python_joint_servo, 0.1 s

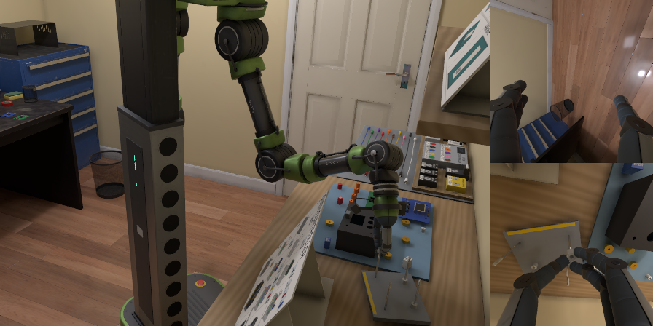R joints 78 19 98 -26 -90 -129, 158 -748 963, 12 -3 -99, 68 73 6, 2, tips 0 -11 146, 12 12 147, -12 4 145. L joints 81 -1 88 0 -83 -46, 217 647 766, 54 41 -74, -62 -40 -67, 126, tips 0 75 145, 12 -74 147, -12 -74 147. Torso joints 671. Base. Camera -723 -1295 1620, 56 72 -41, 80 -60 3
right.servo_j([1.362, 0.324, 1.712, -0.459, -1.563, -2.243])
right.gripper.move(0.002)
right.move_thumb(0.000, -0.011, 0.146)
right.move_index(0.012, 0.012, 0.147)
right.move_middle(-0.012, 0.004, 0.145)
left.servo_j([1.406, -0.022, 1.530, 0.001, -1.450, -0.802])
left.gripper.move(0.126)
left.move_thumb(0.000, 0.075, 0.145)
left.move_index(0.012, -0.074, 0.147)
left.move_middle(-0.012, -0.074, 0.147)
torso.move(0.671)
base.move(0.000, 0.000, 0.000)

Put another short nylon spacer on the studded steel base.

right.servo_j([1.361, 0.306, 1.666, -0.460, -1.506, -2.213])
right.gripper.move(0.000)
right.move_thumb(0.000, -0.006, 0.143)
right.move_index(0.012, 0.004, 0.144)
